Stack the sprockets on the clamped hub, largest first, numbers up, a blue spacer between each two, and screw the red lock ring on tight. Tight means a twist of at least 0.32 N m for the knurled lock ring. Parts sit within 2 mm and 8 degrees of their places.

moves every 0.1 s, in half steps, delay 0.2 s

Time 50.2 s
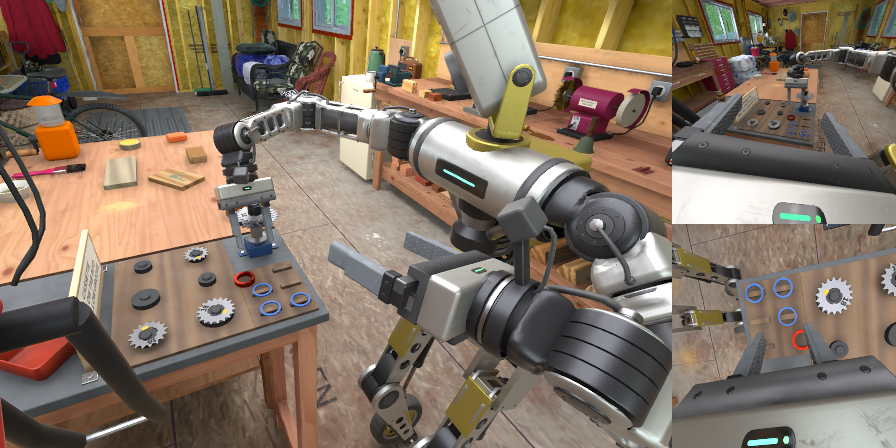C530 R461608412519591464412500453053e482560496 L511555334435507576575527561110e601598289

R505564476494578501500
R504552486496562500500
R502534495496542500500e497504495
R499520498498524501500e497502495
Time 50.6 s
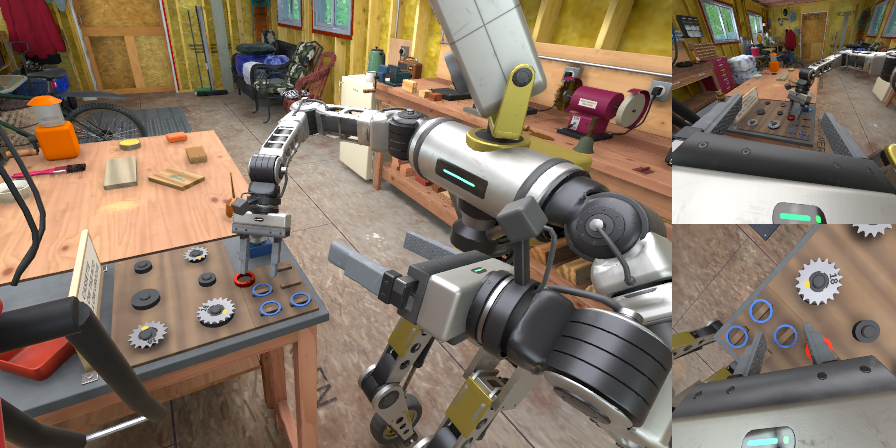C530 R462623403491589456402499519052e483564497 L511555334435507576575527561110e601598289

hold
hold
R500500500500500500500
hold
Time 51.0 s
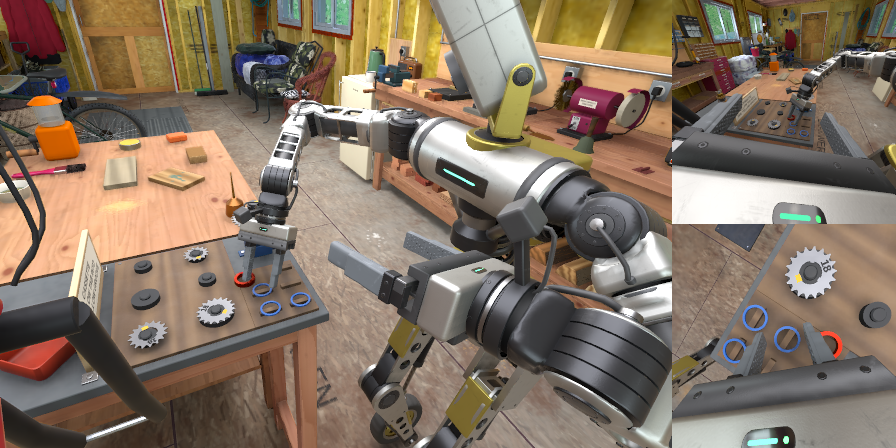C530 R462627402484589457406499534052e482565497 L511555334435507576575527561110e601598289

hold
R500508500499500498500
R498518501
R498524501
R500524500
R500518500
R500510500
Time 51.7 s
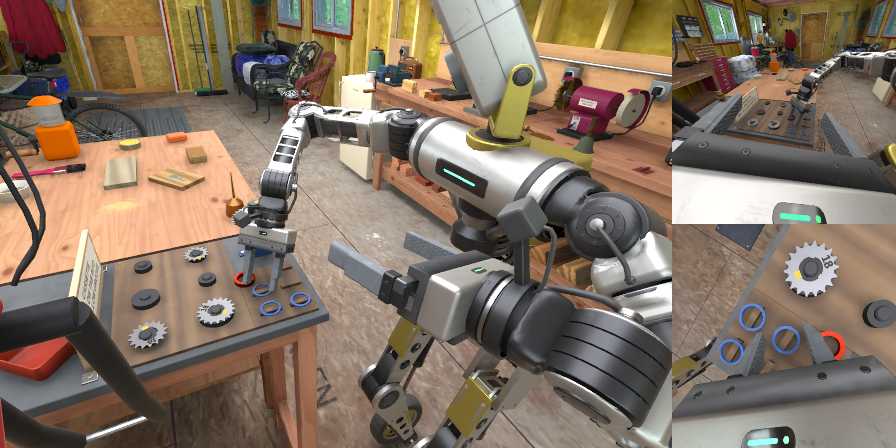C530 R462630403484588456406500534052e482567496 L511555334435507576575527561110e601598289

hold
R500500500500500500484
hold
hold
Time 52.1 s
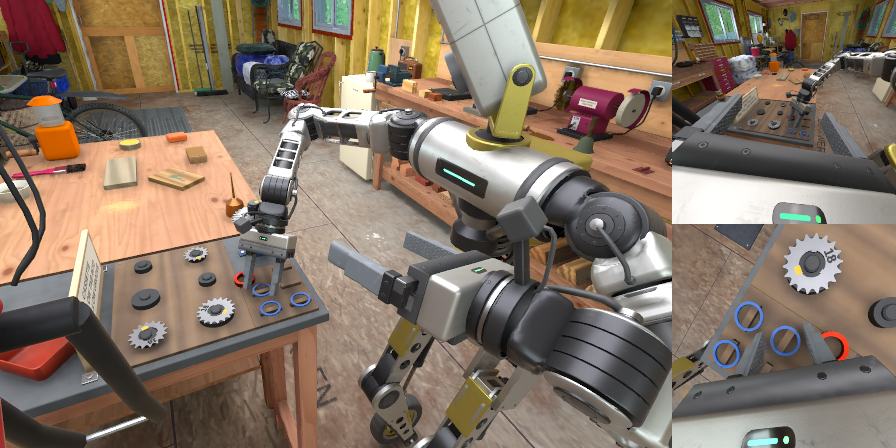C530 R462633403484589456406500534052e482568496 L511555334435507576575527561110e601598289

R500500500
R500498500500500500496
R500488500
R499474503500502500500
R497450511500516500500
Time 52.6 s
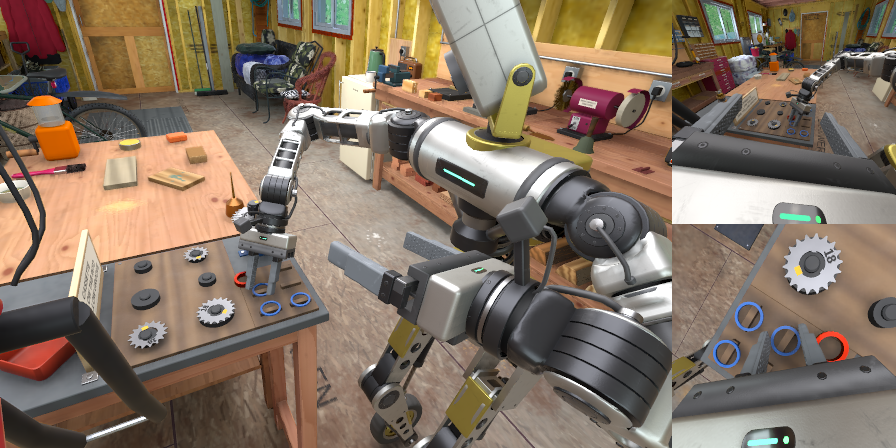C530 R462632403484589456406500534039e482568496 L511555334435507576575527561110e601598289

R492430523500532500500
R486414545500550500500
R482408563500562500500
R479412581500570500500
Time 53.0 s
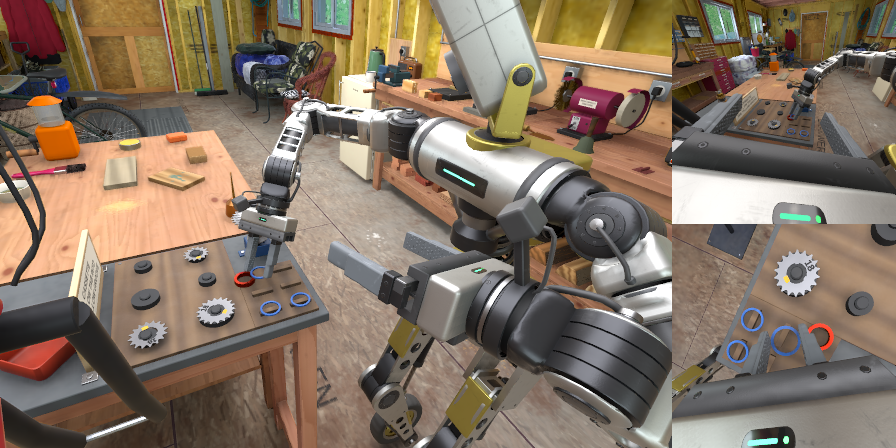C530 R461620406477588459413500549039e484565499 L511555334435507576575527561110e601598289

R475422594500572500500
R472438605500572500500
R473454611502570499500
R476476605502564499500
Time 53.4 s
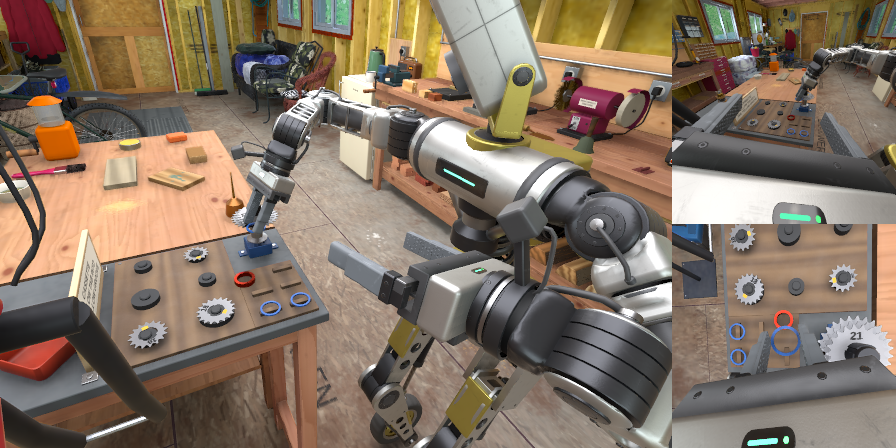C530 R456602424460588475448501585039e492560507 L511555334435507576575527561110e601598289

R479496590500554500500
R483506564500538500500
R490506540502522499500
R496504518502510499500
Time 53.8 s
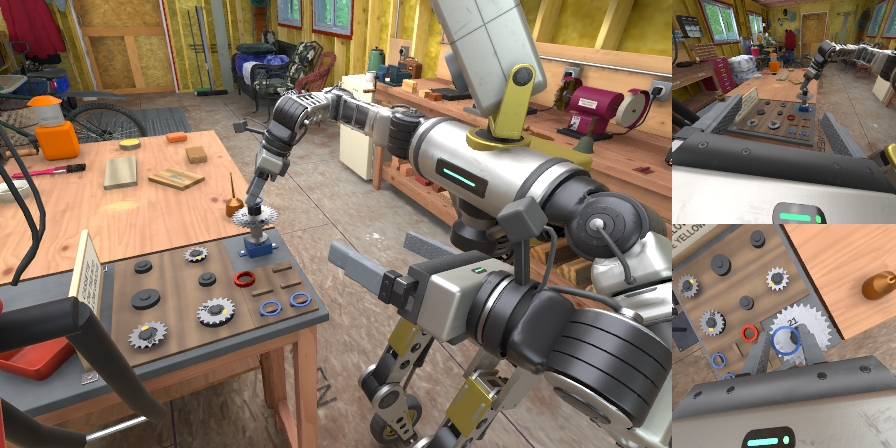C530 R451598445453588494489501599039e501560515 L511555334435507576575527561110e601598289

R498502505
hold
hold
R500506500
R500510500
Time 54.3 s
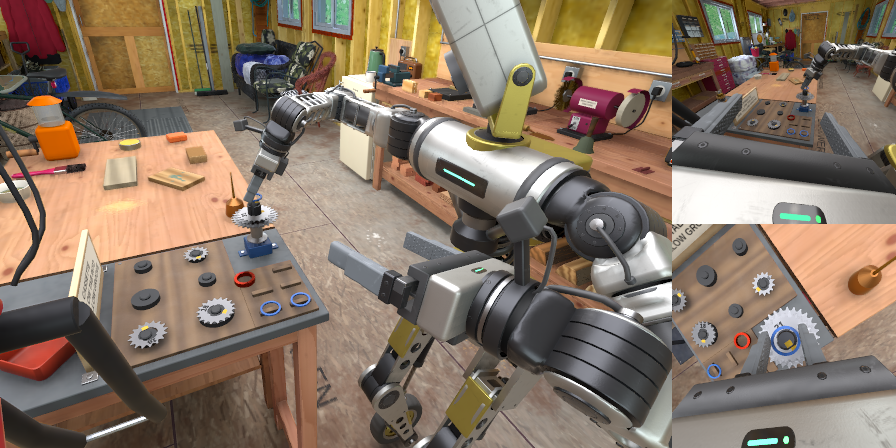C530 R451599448453588498496500600039e503560516 L511555334435507576575527561110e601598289

R500516500
R500518500
R502520499
R500520500
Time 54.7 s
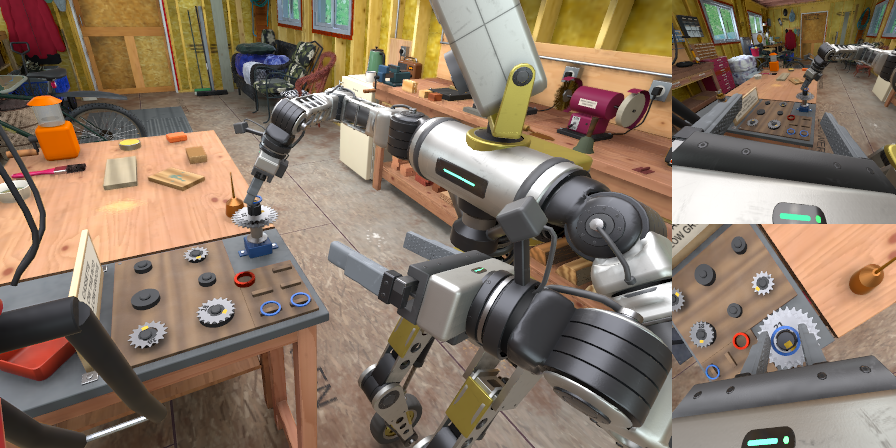C530 R450601448453588498495500600039e503560516 L511555334435507576575527561110e601598289

R500526500
R500528500
R500522500
R500514500
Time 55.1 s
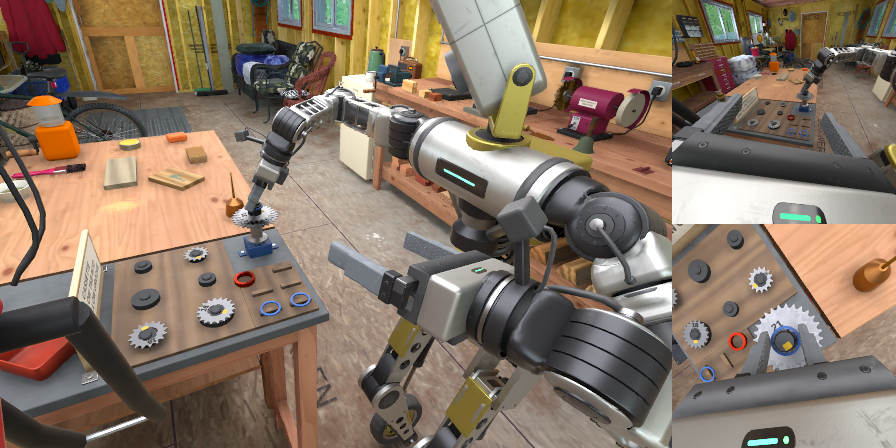C530 R450605448453588498495500600039e504560516 L511555334435507576575527561110e601598289

hold
R500502500
hold
hold
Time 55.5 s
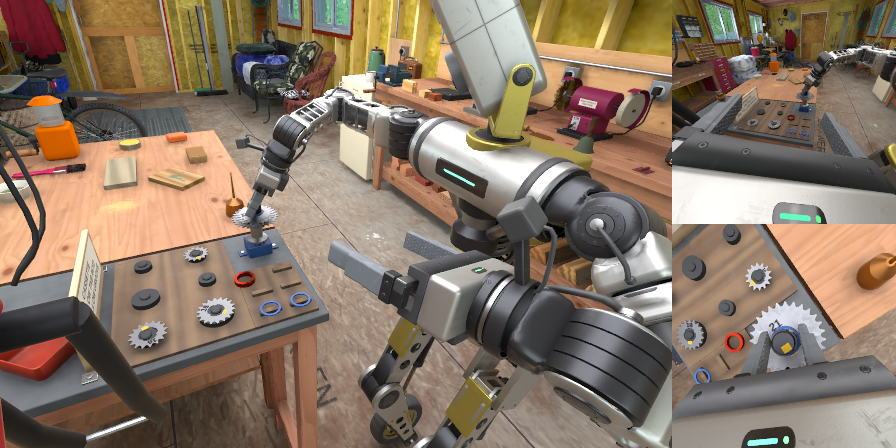C530 R450609448453588498495500600039e504561516 L511555334435507576575527561110e601598289

R500502500500500500511
hold
hold
hold
R500494500500500500537
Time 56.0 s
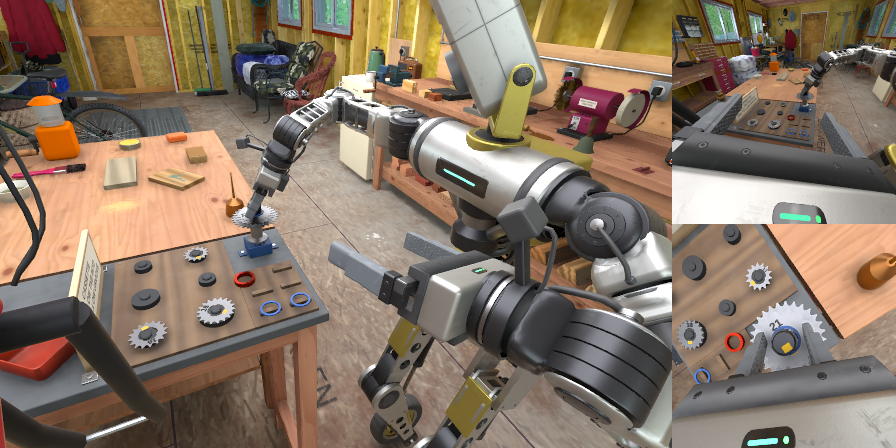C530 R451609448453588498495500600050e504561516 L511555334435507576575527561110e601598289

R500482500
R497464495
R497450486
R494456460
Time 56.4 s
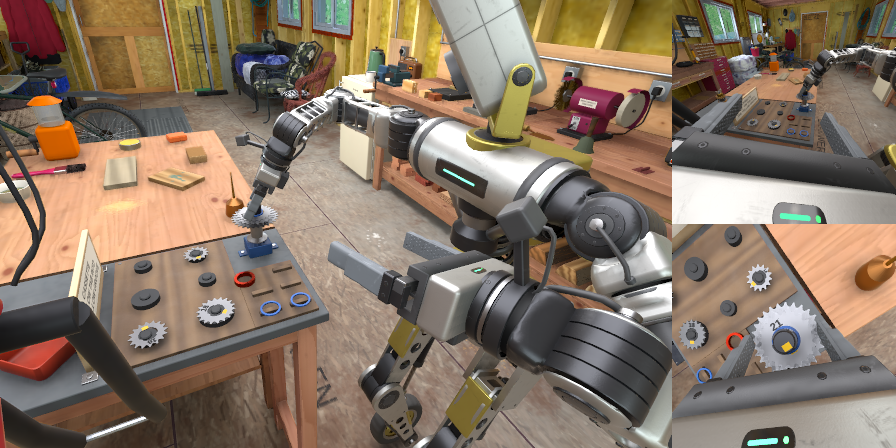C530 R451606448453588498495500600087e504561516 L511555334435507576575527561110e601598289

R489478426500498500500e429486446 Le499500498
R482502398501498502500
R479520384500498504500
R480538378
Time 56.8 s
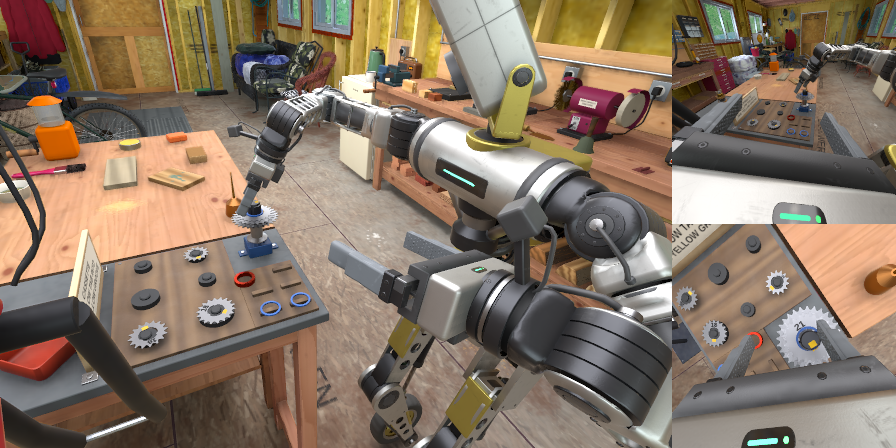C530 R449599437453588497495500600087e495559510 L511555334435507576575527561110e601598289

R481548380499498503500
R482558382499496503500
R482566386
R483568400498498501500e468524401
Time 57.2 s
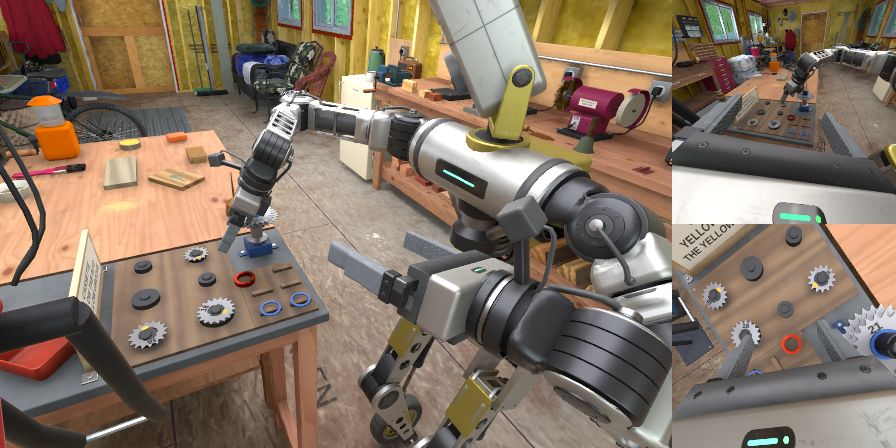C530 R444607411451587497493499600087e477559488 L511555334435507576575527561110e601598289

R486570418499498503500
R490560441
R495546466498498501500
R497528486
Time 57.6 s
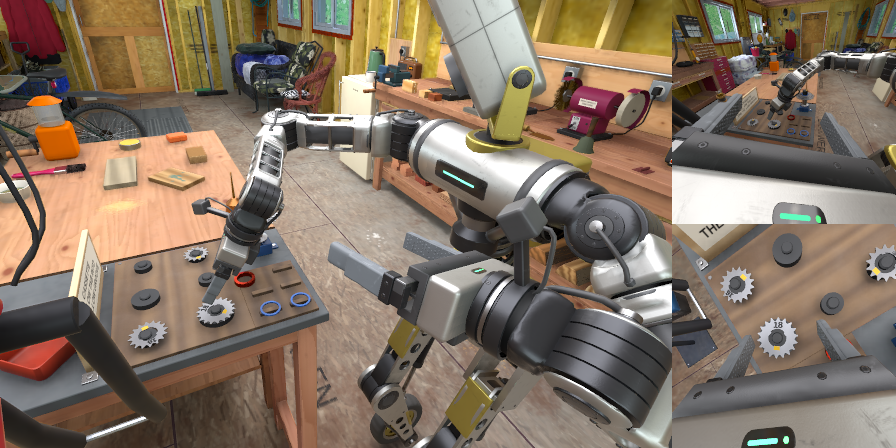C530 R441622391450587496492499600087e469564467 L511555334435507576575527561110e601598289

hold
hold
R500500500
hold
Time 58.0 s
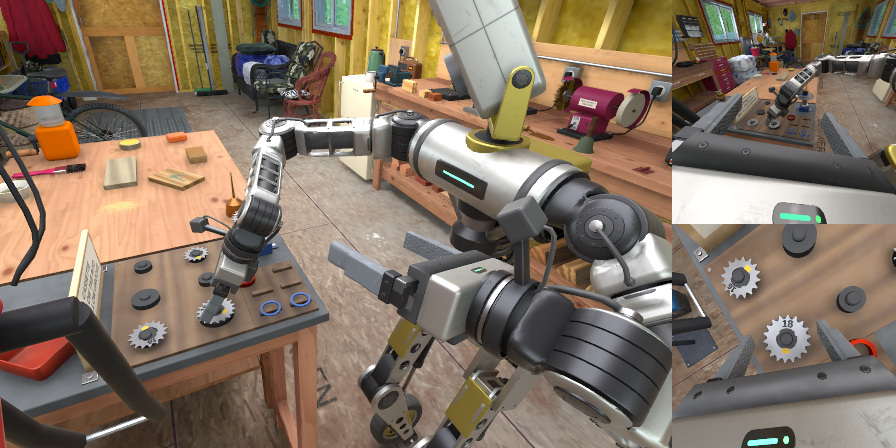C530 R441626388450587496491500600087e468568462 L511555334435507576575527561110e601598289

R500504500
R500512500
R500520500
R500524500500498500500
R500520500
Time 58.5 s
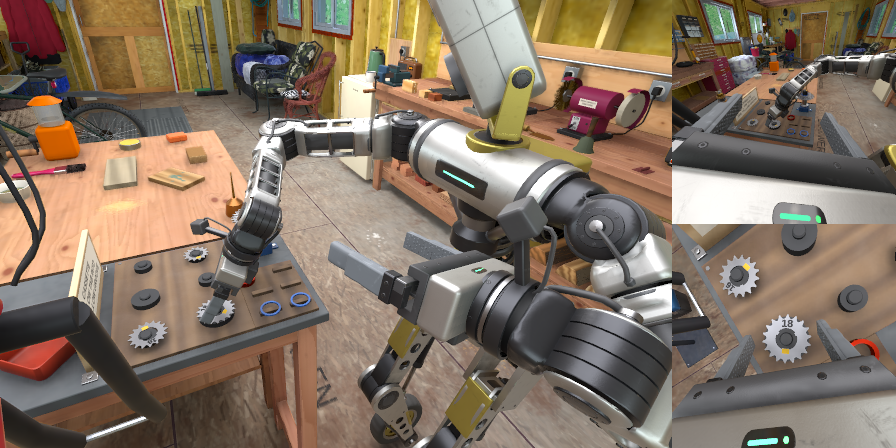C530 R441628388450587496491500600087e469568462 L511555334435507576575527561110e601598289

R500512500
R500506500
hold
R500500500500500500478
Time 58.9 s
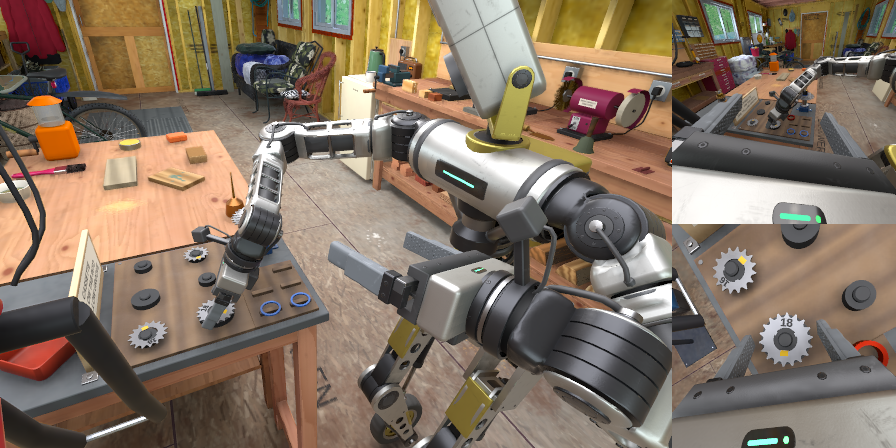C530 R441632388450587495490500600087e469570462 L511555334435507576575527561110e601598289

hold
hold
hold
R500494500
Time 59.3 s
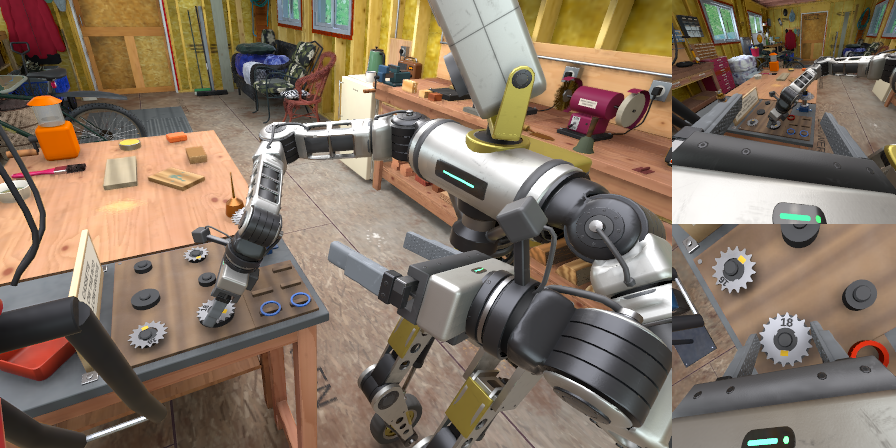C530 R441632388450587495490500600071e469570462 L511555334435507576575527561110e601598289

R500482500500500500492
R502462508500498500500
R505440522500492500500
R507424542500484500500
R510416563500476500500e520456590
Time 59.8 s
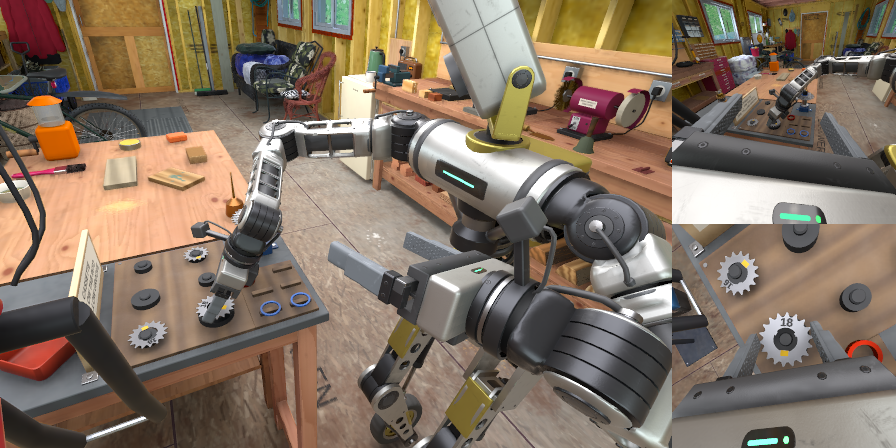C530 R441629388450587495490500600070e469569463 L511555334435507576575527561110e601598289

R514418582500470500500e536458610 Le501498502
R518426593500470500500
R519440599500470500500
R517450605500470500500
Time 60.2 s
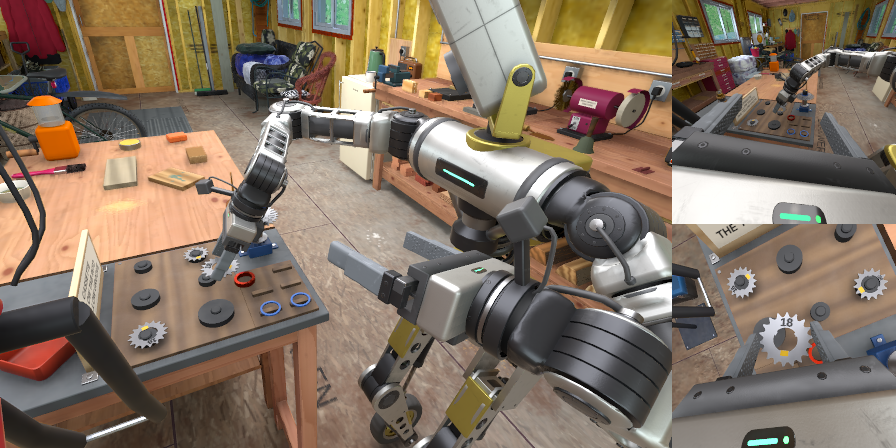C530 R443611401451586486473500596070e473560481 L511555334435507576575527561110e601598289

R518462611502470499500
R520472615502470499500
R521486607500472500500
R517498596500476500500
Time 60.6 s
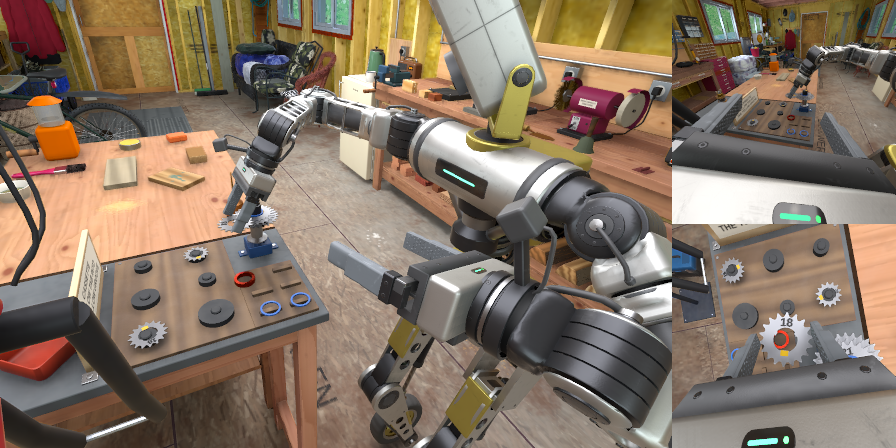C530 R447599423455586476453500588070e490559506 L511555334435507576575527561110e601598289

R514506575502480499500
R507506549502488499500
R503506526500494500500
R501502511
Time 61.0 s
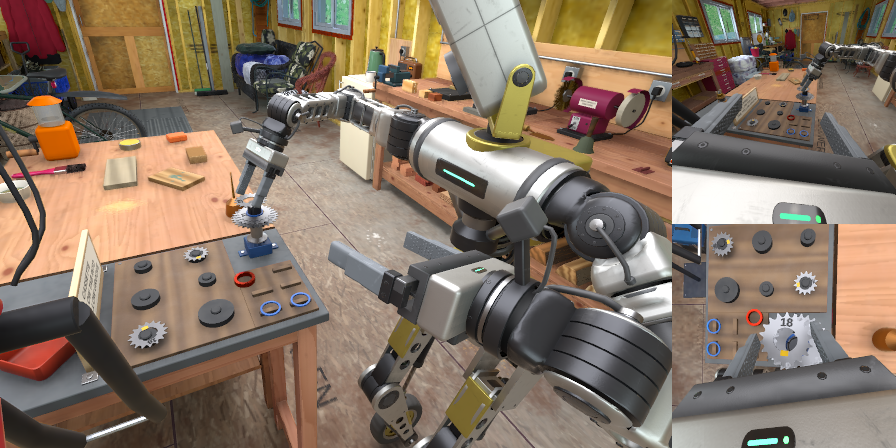C530 R451598444461586468438501578070e512561521 L511555334435507576575527561110e601598289

hold
R500500500
hold
R499504498
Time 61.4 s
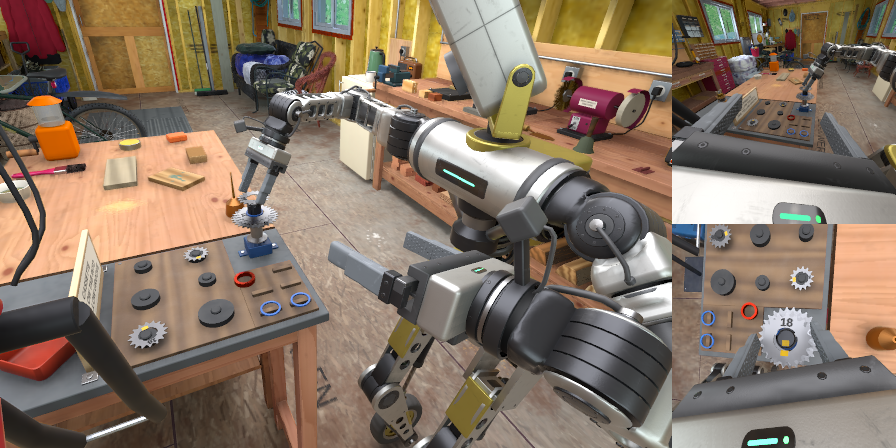C530 R452599447462586467435501576070e516561522 L511555334435507576575527561110e601598289

R499508498502498499500
R499512498
R500514500
R500518500
R500520500
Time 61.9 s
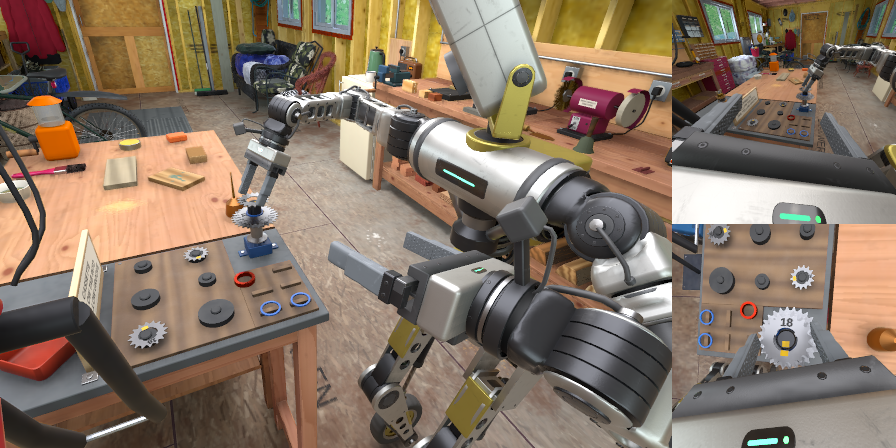C530 R451600447462587467435500576070e515561522 L511555334435507576575527561110e601598289

R500522500
R500524500
R500524500501500502500
R500518500
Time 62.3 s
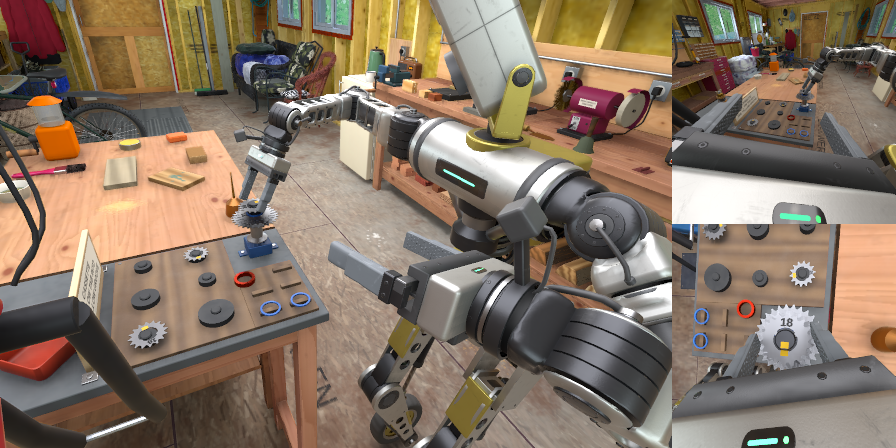C530 R451604447462587467435500576070e516561522 L511555334435507576575527561110e601598289

R500510500
hold
hold
R500502500500500500512
